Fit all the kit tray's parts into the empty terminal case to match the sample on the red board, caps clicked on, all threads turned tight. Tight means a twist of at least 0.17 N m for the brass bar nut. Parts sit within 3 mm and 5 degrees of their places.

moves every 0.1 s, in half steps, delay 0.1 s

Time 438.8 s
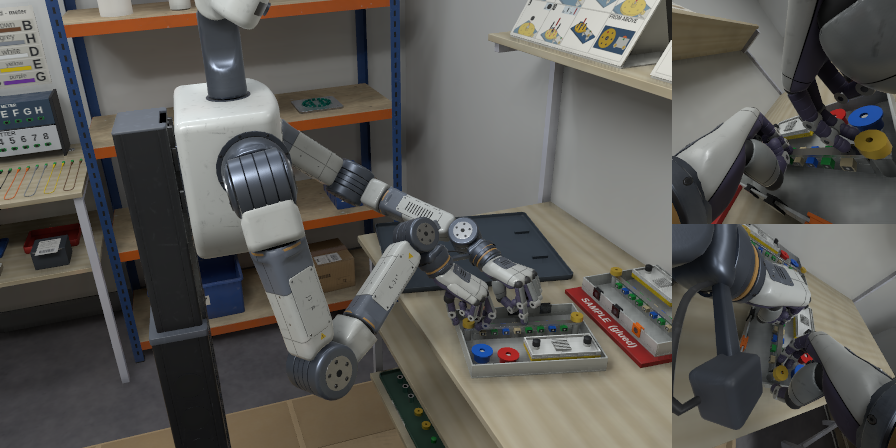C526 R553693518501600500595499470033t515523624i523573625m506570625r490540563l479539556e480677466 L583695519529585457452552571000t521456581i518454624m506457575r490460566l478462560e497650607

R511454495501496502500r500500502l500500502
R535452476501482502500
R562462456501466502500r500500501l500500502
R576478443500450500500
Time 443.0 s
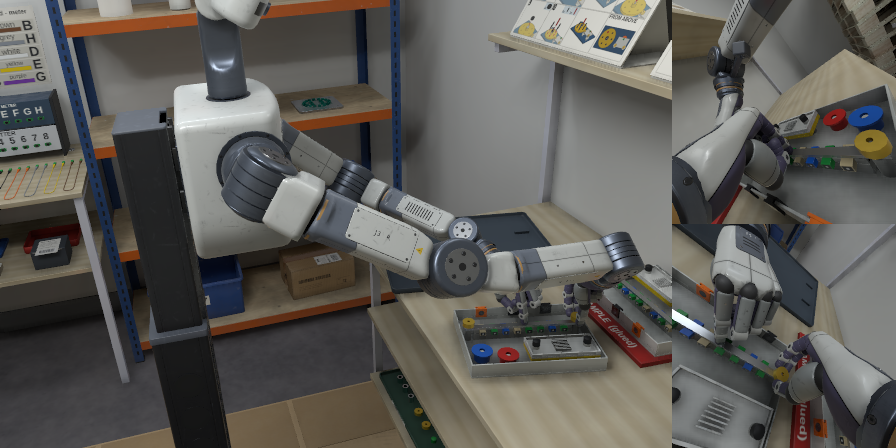C526 R609693518500600500501500600017t515530624i524562625m506562626r490540560l479539554e536636473 L583695519529585457452552571000t521456581i518454624m506457575r490460566l478462560e497650607

R502504499500518500500
R502504499500530500500t502517494i498492497m500491496r500501498l500501498
R502504499500538500500t503519494i498491497m500490496
R502504499501544502500t503521493i498490497m499489495r499501498l500501499
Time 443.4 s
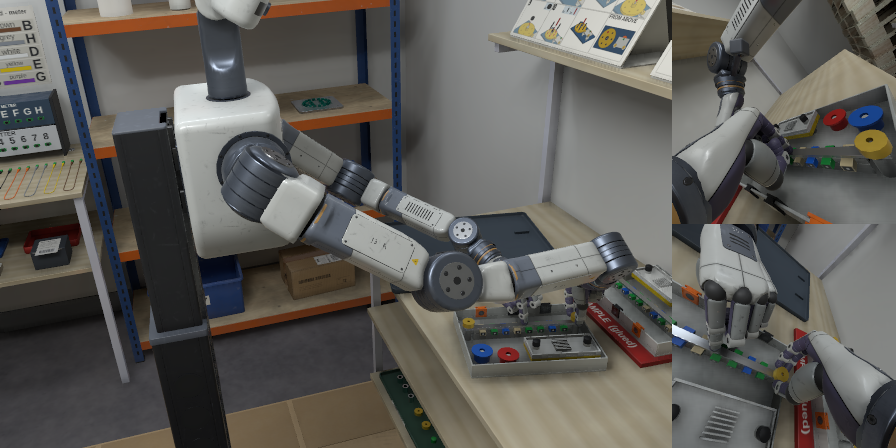C526 R609693518501600500516500599017t514531624i524562625m506563626r490541558l479541552e533640470 L583695519529585457452552571000t521456581i518454624m506457575r490460566l478462560e497650607

R503504501501544502500l500501499
R503504501500544500500t504521493
R503504501500544500500i498490496r500502499
R504504498500546500500t505518494i498491497m500490496
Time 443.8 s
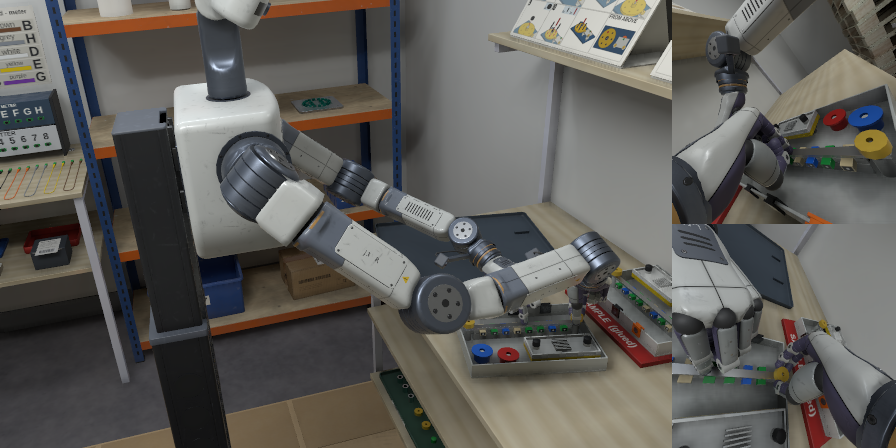C526 R609693518500600500547500588016t513531624i524561625m505562626r490542556l478542551e526648463 L583695519529585457452552571000t521456581i518454624m506457575r490460566l478462560e497650607

R504504498500546500500t505516495i499492497m500491496
R504504498500544500500t505515495i499493497
R502504499500544500500t505517495i499491497m500490496
R503504501500544500500t505519494i498490497m500489496
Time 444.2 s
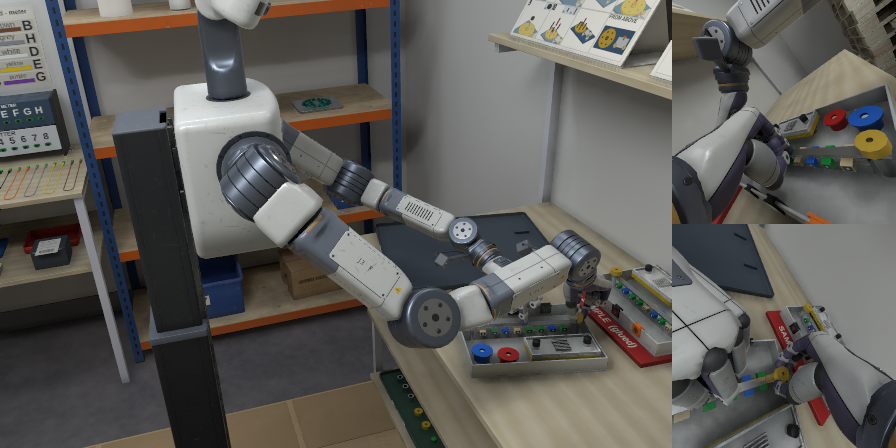C526 R609694518501600500571499570016t513531624i524562625m506563626r490543556l478542551e522653461 L583695519529585457452552571000t521456581i518454624m506457575r490460566l478462560e497650607

R503504501501544502500t505520493m500488495
R503504501501544502500t506520493
R504504498498542501500
R504504498498532501500
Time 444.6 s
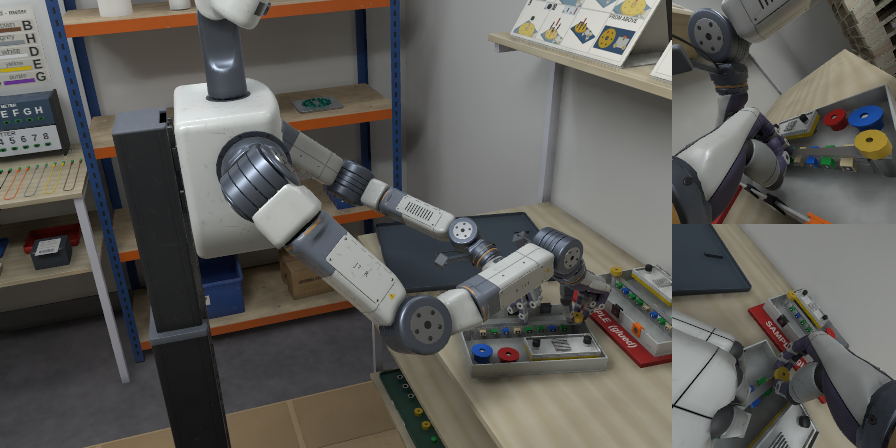C526 R609694519500600501587499550015t515532624i524560625m507564626r490543556l478542551e520655462 L583695519529585457452552571000t521456581i518454624m506457575r490460566l478462560e497650607

R504504498498522501500
R505504496500518500500m499486494
R505504496500516500500
R505504496500516500500
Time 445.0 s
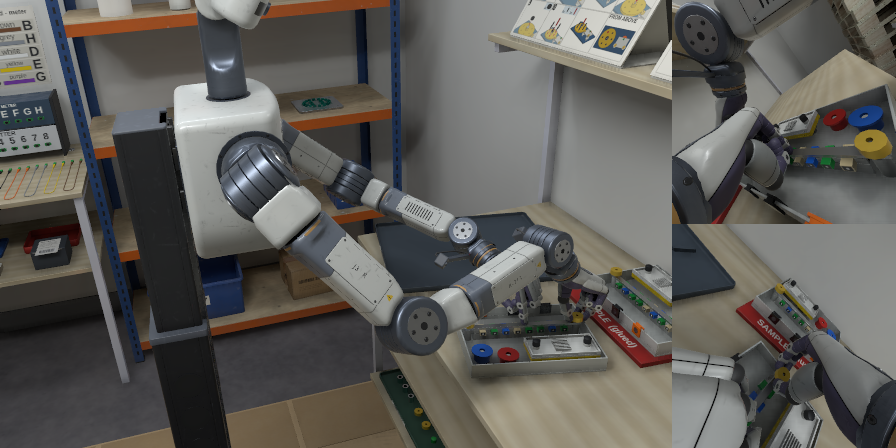C526 R609694519501600501594499535015t515532624i524559625m507564626r490543556l478542551e518657465 L583695519529585457452552571000t521456581i518454624m506457575r490460566l478462560e497650607

R505504496498514501500
R503504497499514503500
R503504497499516503500
R505504496498516501500
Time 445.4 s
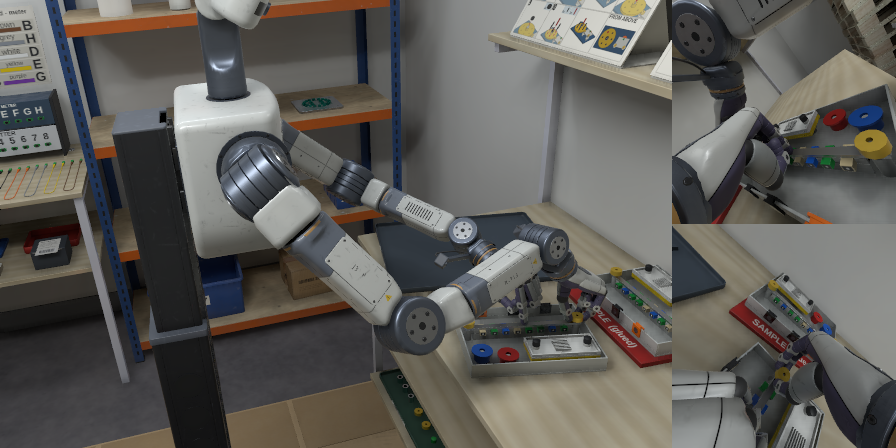C526 R609694519500600500596499527015t514532624i524559625m507564626r490543556l478542551e518658466 L583695519529585457452552571000t521456581i518454624m506457575r490460566l478462560e497650607

R504504498500500500500
hold
R504504498501494502500
hold
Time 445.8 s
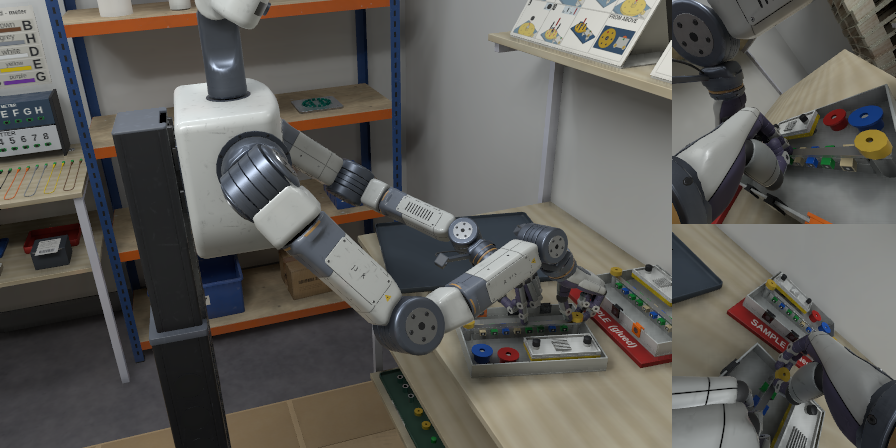C526 R609694519501600501597499525014t514532624i524559625m507564626r490543556l478542551e517658467 L583695519529585457452552571000t521456581i518454624m506457575r490460566l478462560e497650607

hold
R504502494498508501500
R503502492499516503500
R503504492499524503500
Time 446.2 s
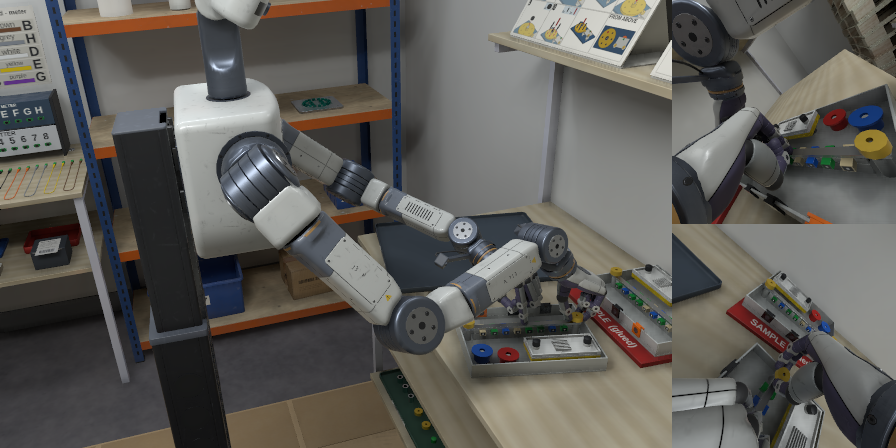C526 R609694519500600500597499523015t514532624i524559625m507564626r490543556l478542551e518658467 L583695519529585457452552571000t521456581i518454624m506457575r490460566l478462560e497650607

R504504494498528501500t506519494m499484493
R504504494498532501500
R504504494498530501500
R504504494501520502500
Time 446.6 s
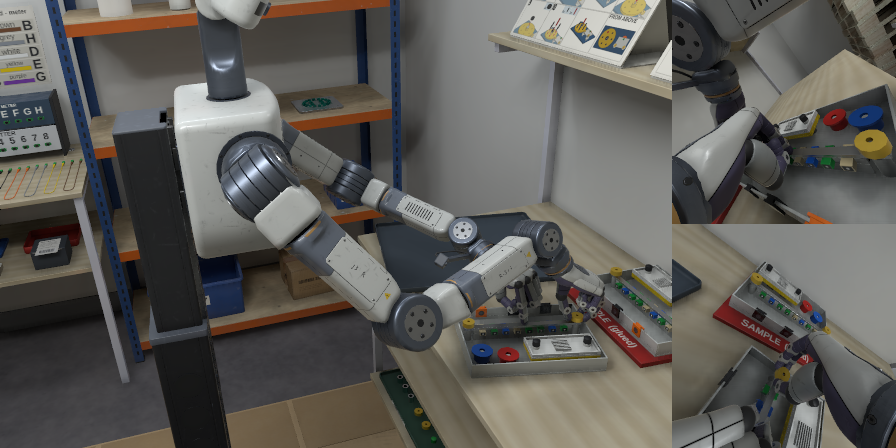C526 R609694519500600500600500503015t514532624i524559625m508564626r490543556l478542551e517659472 L583695519529585457452552571000t521456581i518454624m506457575r490460566l478462560e497650607

R503504492500510500500
R504502498500500500500
hold
hold
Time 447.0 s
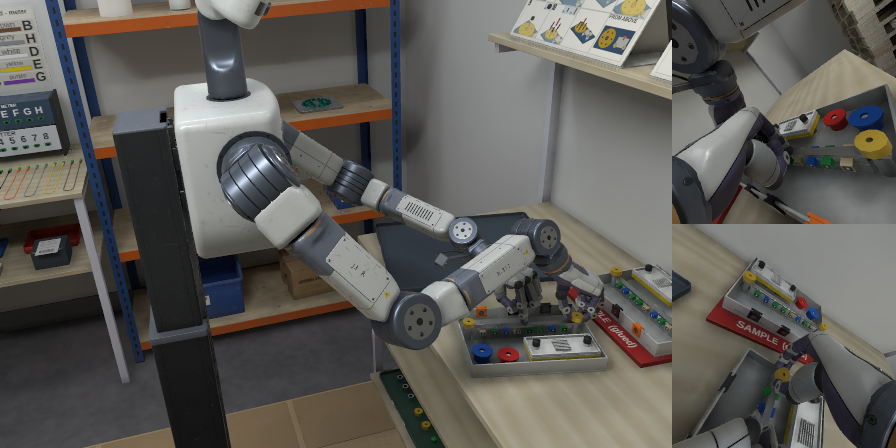C526 R609693519500600500600500500015t514532624i524558625m508564626r490543556l478542551e517659473 L583695519529585457452552571000t521456581i518454624m506457575r490460566l478462560e497650607

Rt507520493i498495498
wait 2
R502504495501512502500
R501504493499528503500e503498512
R501504493498530501500
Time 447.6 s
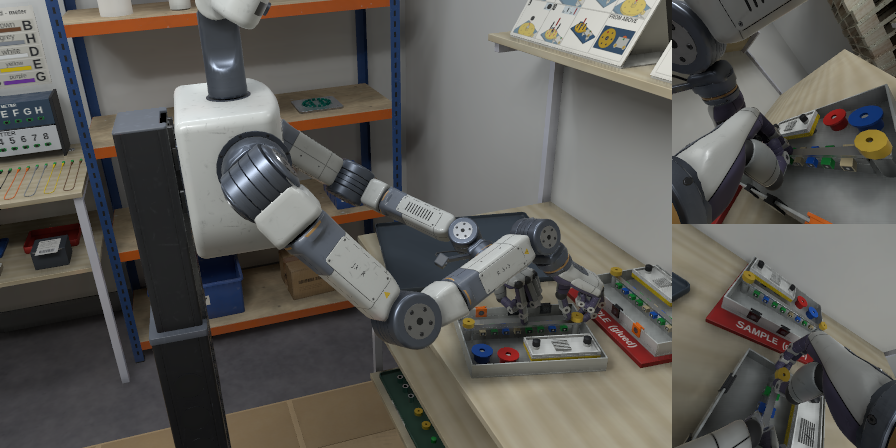C526 R609693519500600501600500493015t515532624i523559625m508565626r490543556l478542551e517659474 L583695519529585457452552571000t521456581i518454624m506457575r490460566l478462560e497650607

hold
hold
hold
R501504493499516503500e509492496
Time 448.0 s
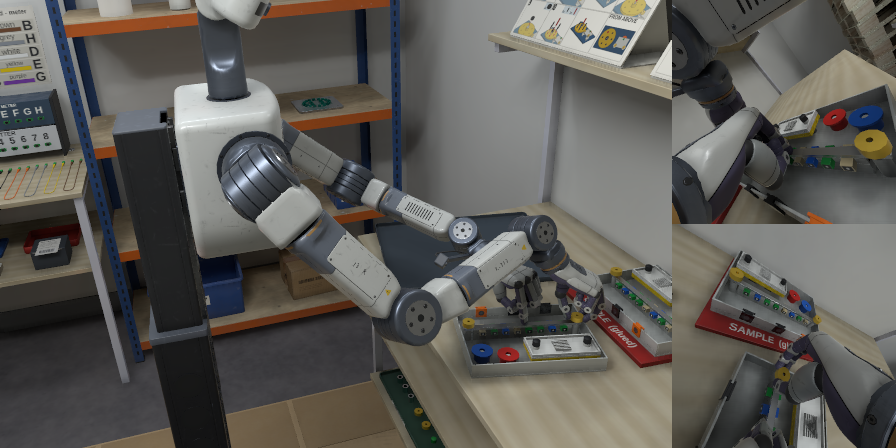C526 R609693519501600500599499486015t515532624i523559625m508565626r490543556l478542551e517659475 L583695519529585457452552571000t521456581i518454624m506457575r490460566l478462560e497650607

R501504493499528503500e514486498
R503504492499524503500t507519494i499494498m497483492
hold
R500504491
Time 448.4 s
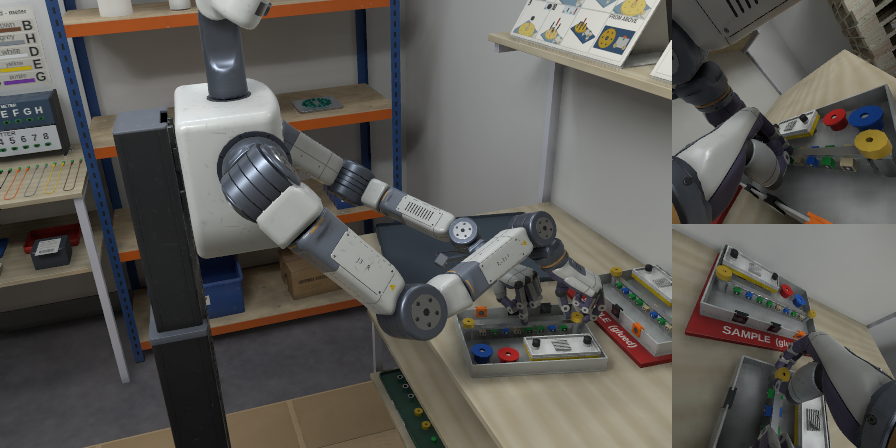C526 R610693519500600500597500475015t515532624i523559625m507565626r490543556l478542551e519657475 L583695519529585457452552571000t521456581i518454624m506457575r490460566l478462560e497650607

hold
R502504495500502500500
Rt504518493i498491497m501486493
hold
R504502498500500500500
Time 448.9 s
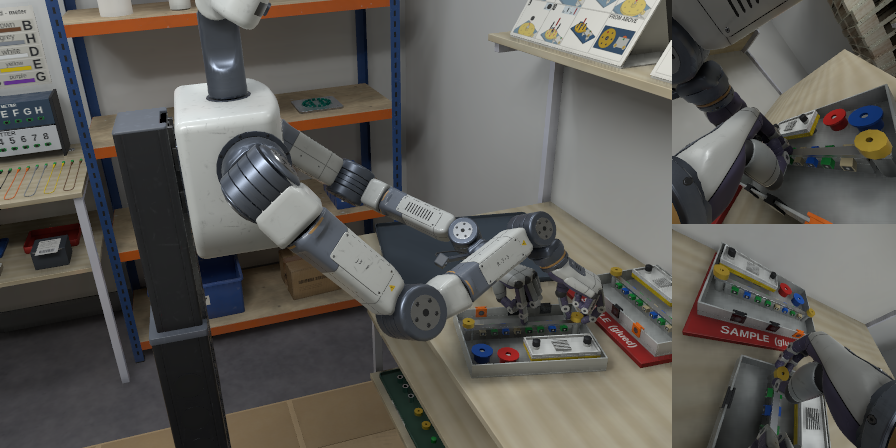C526 R609694519500600500597500474015t517532624i524561625m506563625r490543556l478542551e519657475 L583695519529585457452552571000t521456581i518454624m506457575r490460566l478462560e497650607

hold
hold
hold
Rt503519493i498492497m500486494
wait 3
R502504499500498500500t502514496i498494498m500490496
R501504497499496503500t500504499i499498500m500497499
Rt500499500i500501500m500501500
Rt500496500i500503500m500503500
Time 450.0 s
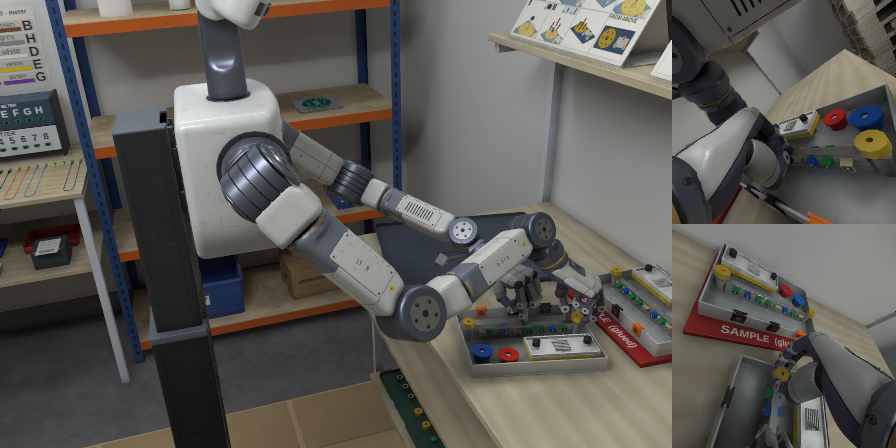C526 R609693518500600500597500476017t516531624i525561625m506564626r490543556l478542551e519657474 L583695519529585457452552571000t521456581i518454624m506457575r490460566l478462560e497650607

Rt500495500i500506500m500505500
Rt499493500i500508499m500507499r500499502l500499501
Ri499508500m500505500r500498506l501498505
Rt499497500i499504500m500502500r500498504l500498504
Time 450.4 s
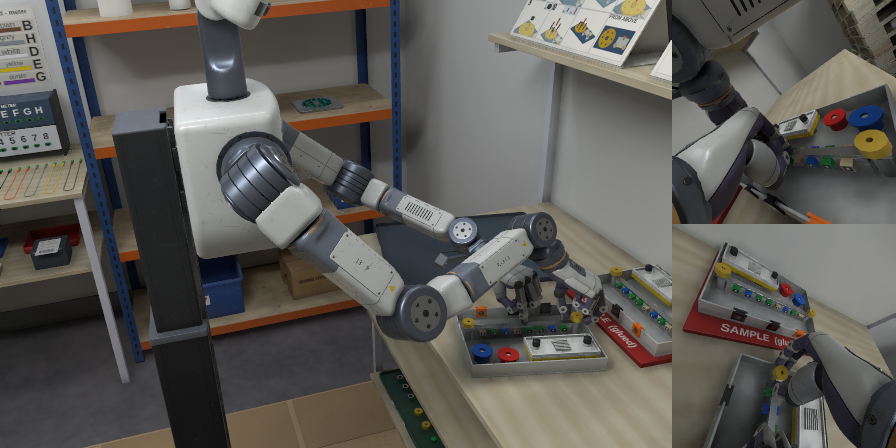C526 R609694518500600500597500476027t516526624i525567625m506568625r490543556l478541551e519657474 L583695519529585457452552571000t521456581i518454624m506457575r490460566l478462560e497650607

R504504500500490500500r500498507
R504504500500476500500i500499500l501499503
R504504498500456500500i500499500r500499505l501499503
R504502498500438500500r500500502
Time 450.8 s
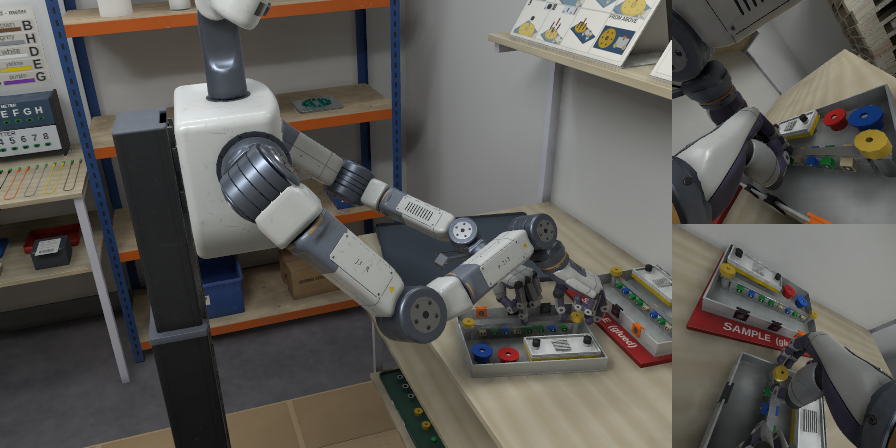C526 R609694518500600500598500483033t515523624i524571625m506571625r490540564l478539556e519657473 L583695519529585457452552571000t521456581i518454624m506457575r490460566l478462560e497650607

R504504498501428502500r500500501l500500502
R502504499503424501500
R504504498503424501500
R504504498502424499500
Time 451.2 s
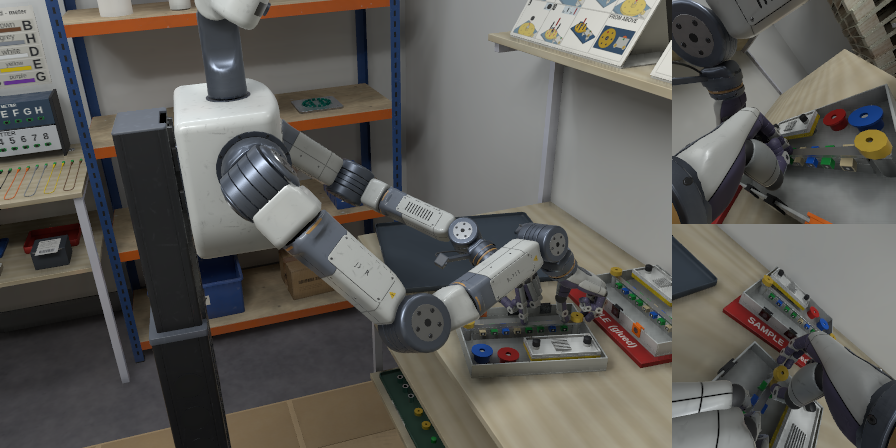C526 R609694518500600500596501528032t515523624i524570625m506571625r490540566l479539559e520656463 L583695519529585457452552571000t521456581i518454624m506457575r490460566l478462560e497650607

R506504498500424500500
R504502498501424502500
R504500500503440501500
R504502500503468501500
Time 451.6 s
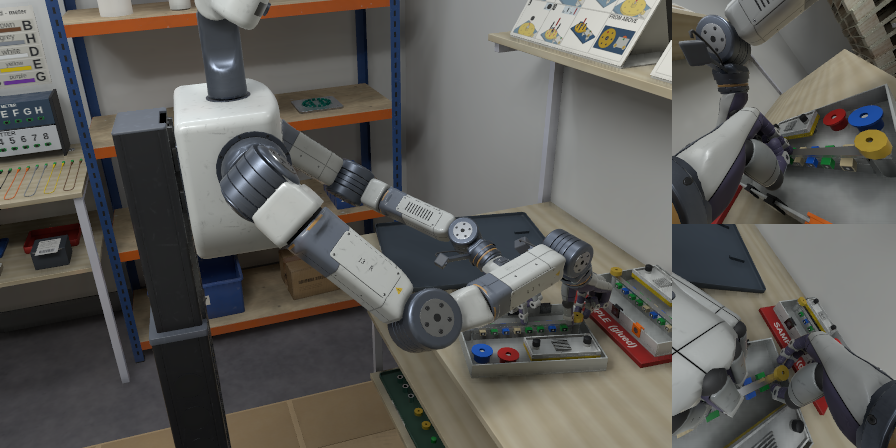C526 R609694518500600499570501571032t515523624i524570625m506571625r490540566l479539559e524650459 L583695519529585457452552571000t521456581i518454624m506457575r490460566l478462560e497650607

hold
hold
R504504498500500500500
hold
hold
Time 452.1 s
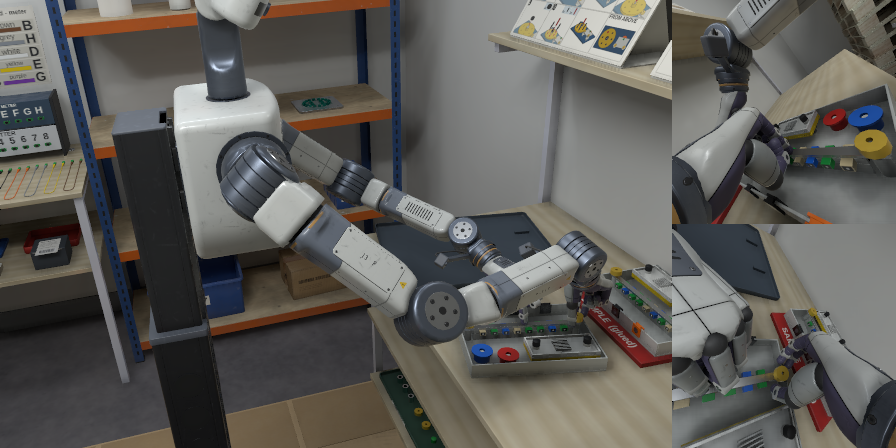C526 R609694518500600500559500581032t515523624i524570625m506571625r490540566l479539559e525648459 L583695519529585457452552571000t521456581i518454624m506457575r490460566l478462560e497650607

Rt500504500i500495500m500494500
R503504501t500511500i500489500m500488500
Ri500488500m500488500
Rt500510500i500495500m500499500
Rt500502499i499499499m500497498
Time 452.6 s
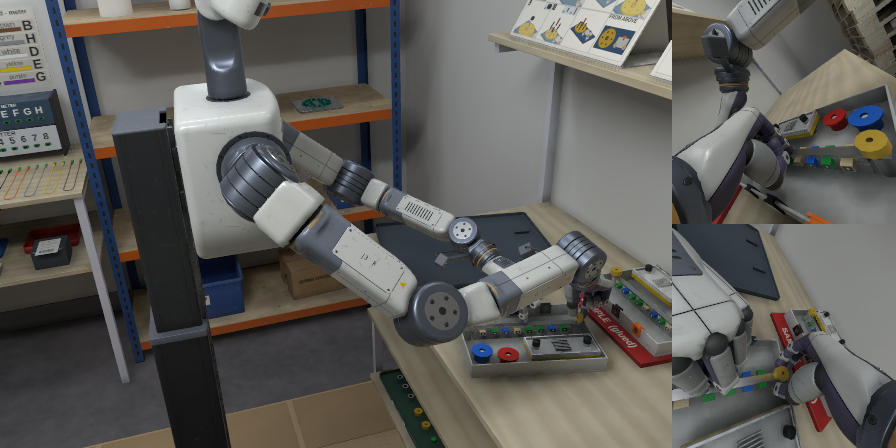C526 R609694518500600500559500581018t515530624i524563626m506564626r490540566l479539559e525648459 L583695519529585457452552571000t521456581i518454624m506457575r490460566l478462560e497650607

Rt501510496i498496497m500493496r500501498l500501499
R504504500499506503500t501512495i498493497m500490496r500500497l501500497
R504504500500516500500t501513496i499492498l501501497
R503502501500526500500t501511497r500500497
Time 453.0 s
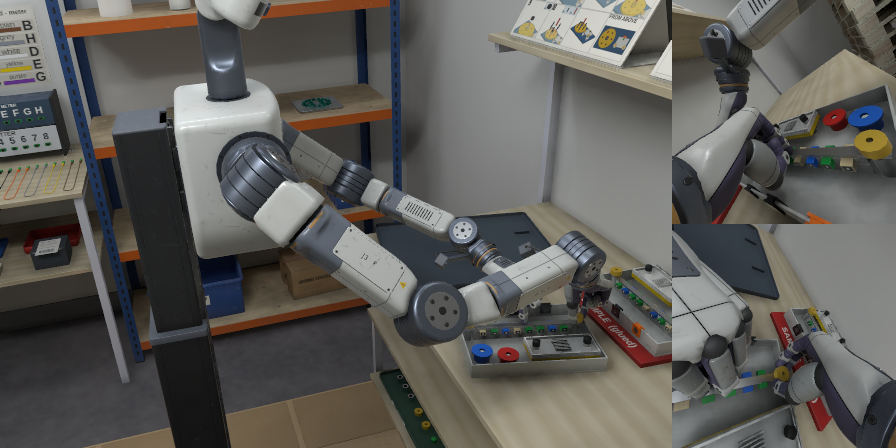C526 R609694518499600500561500579017t516531624i523562625m507563625r490540564l479539557e525648459 L583695519529585457452552571000t521456581i518454624m506457575r490460566l478462560e497650607

R502502499500534500500t501512497i499494499m499492497r500500497l501501498
R504502498500538500500l500500498
R504502498500540500500t503514496m499490496r500500497l500500498
R504502498500540500500t504516495i499494498m499489496l500500498
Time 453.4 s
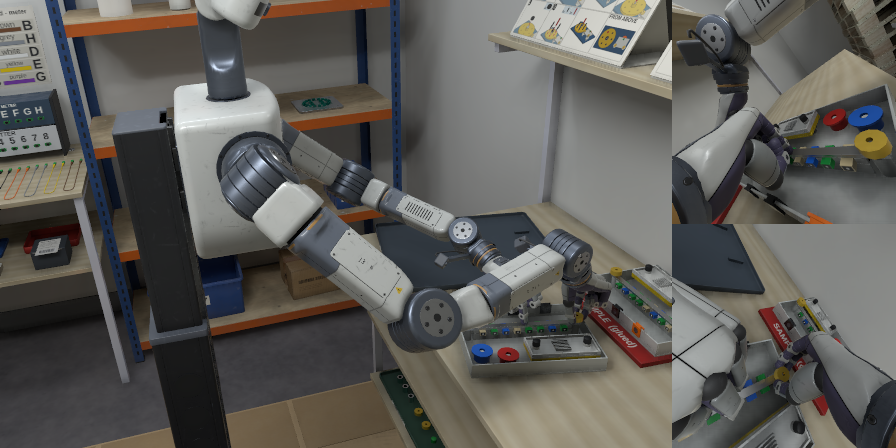C526 R609694519500600500577500563016t513531624i524561625m506564626r490540561l479540554e523651459 L583695519529585457452552571000t521456581i518454624m506457575r490460566l478462560e497650607

R506504498498540501500t505518494i499493498m499487495r500501497l500501498
R506504498498540501500t506518494l500501498
R504502498498540501500
R504502498500538500500t507518494i498494497r500501499l500501499
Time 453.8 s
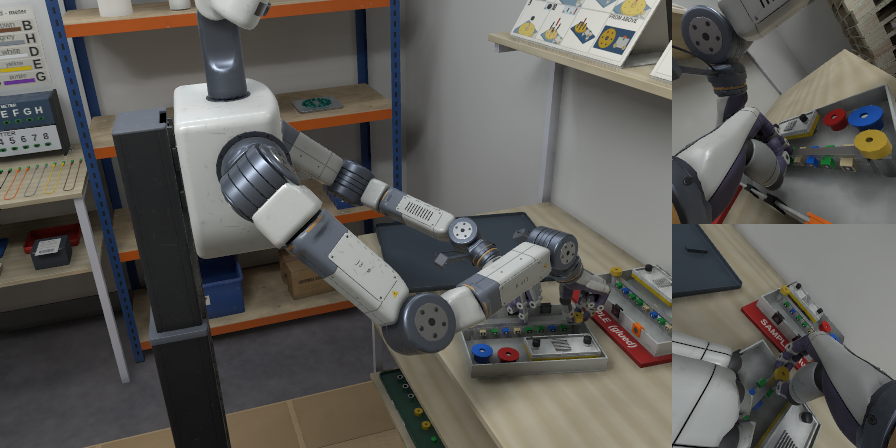C526 R609694519500600500591500541015t512532623i525560625m506564626r490541558l479541552e521654460 L583695519529585457452552571000t521456581i518454624m506457575r490460566l478462560e497650607

R506502498500538500500
R505502496500526500500
Rt511518494m500487494r499501499
R505502496
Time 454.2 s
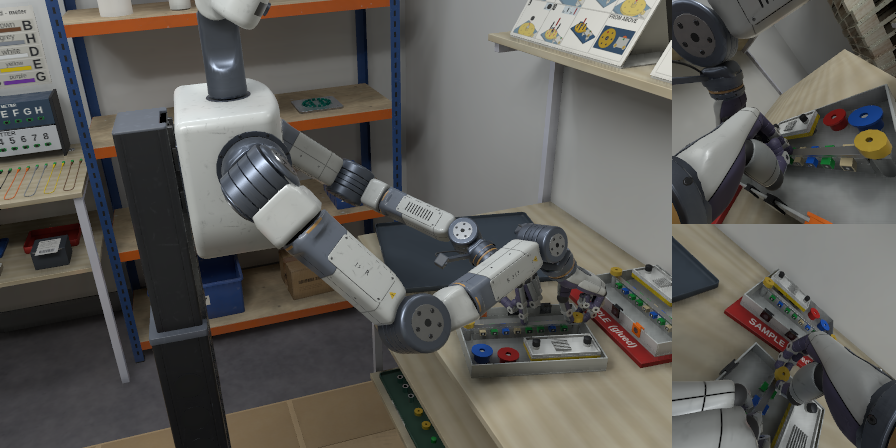C526 R609694519500600500598500521015t510532623i525560624m506564626r490542557l478542551e519656464 L583695519529585457452552571000t521456581i518454624m506457575r490460566l478462560e497650607

hold
Rt513518494r500501499
R504504498500500500500
hold
hold
Rt513518494i497493498
R504504498500500500500
Rt514518494m499486494
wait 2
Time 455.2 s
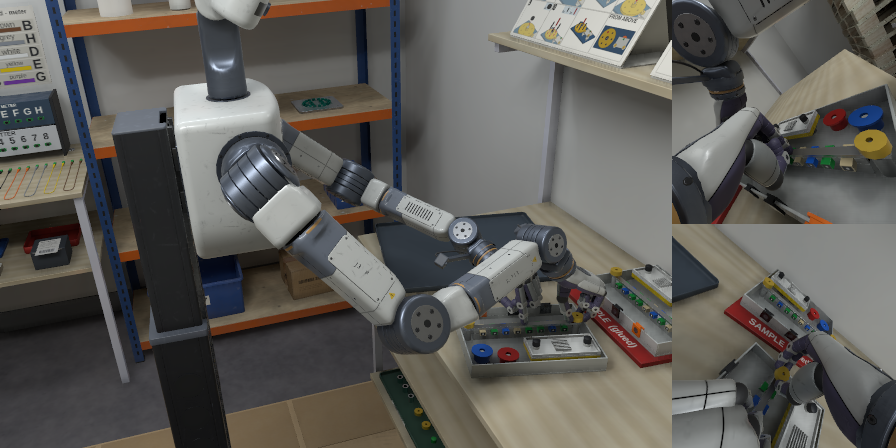C526 R609694519501600501597499522015t511532623i524560625m506564626r490543556l478542551e519656464 L583695519529585457452552571000t521456581i518454624m506457575r490460566l478462560e497650607

R504504498499498503500t510513496i498495498m499490496
R505504496t503504499i499499499m500497499
R504502494499498503500t491496500i501502500m501501500
R504502494t491494500i501505500m501504500
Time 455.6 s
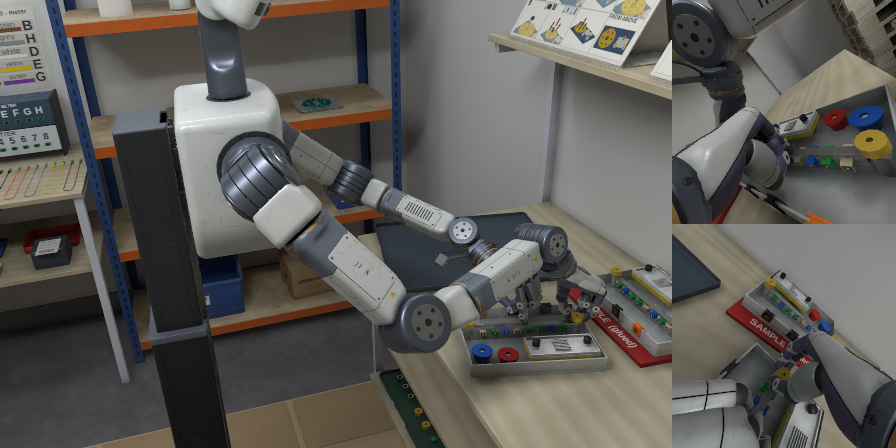C526 R609694519500600500597500523014t519533623i524560624m506565626r490543556l478542551e519656464 L583695519529585457452552571000t521456581i518454624m506457575r490460566l478462560e497650607

Rt493493500i500507501m500505500r500500501
Rt498492500i500508500m500506499r500499502l500499504
Rt502495501i499508501m500503500r500498506l500499503
Rt503497501i499504500m500501499r500499504l501498506
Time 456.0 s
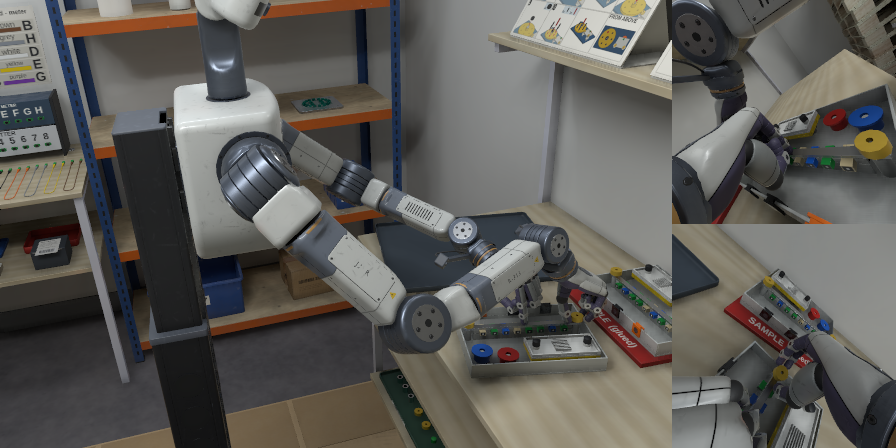C526 R609694518500600500597500523032t512524624i525570625m506571626r490542558l478541554e520656463 L583695519529585457452552571000t521456581i518454624m506457575r490460566l478462560e497650607

Rr500497504l501499504
R503504503i500499500r500498504l500500503
Rt501500500l500500502
hold
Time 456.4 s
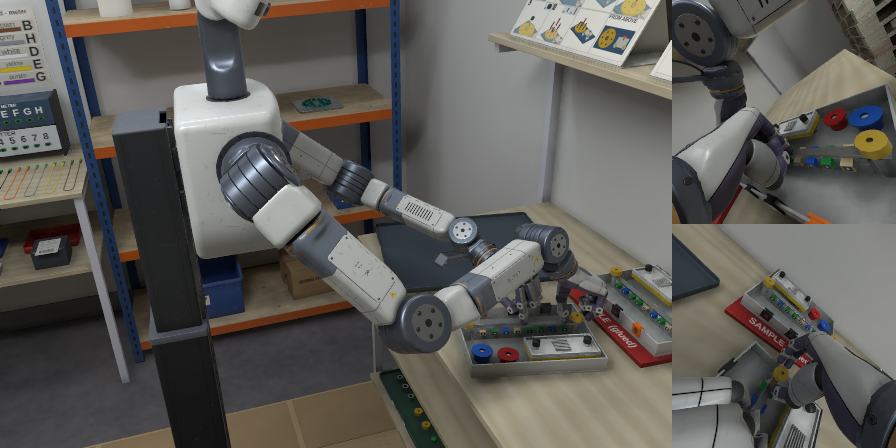C526 R609694518500600500597500523033t514523624i524571625m506571625r490539563l478540558e520656464 L583695519529585457452552571000t521456581i518454624m506457575r490460566l478462560e497650607

R503504501r500501501
Rr500501501l500500501
Rr500501501
Rt501487500i500512500m500512500 L495520504
R504500500t501477499i500519500m500519500r500500501 L492508506
R504494500t501475499 L488494507
